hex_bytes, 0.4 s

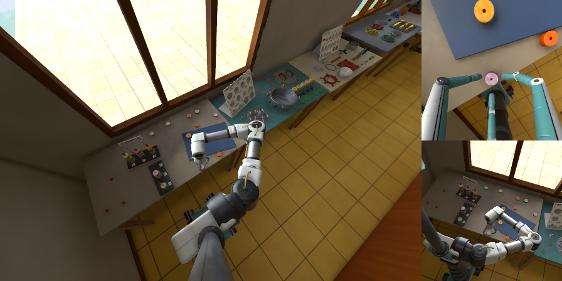R -74 1044 346, 0 100 0, 88 0 -48, 55, tips 0 -34 199, 29 17 199, -29 17 199. Base. Camera 1092, 0 88 48, 100 0 0

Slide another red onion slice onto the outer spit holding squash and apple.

7FC80995D800800800C498008407FB7AF7D57F78407D97F7800800800
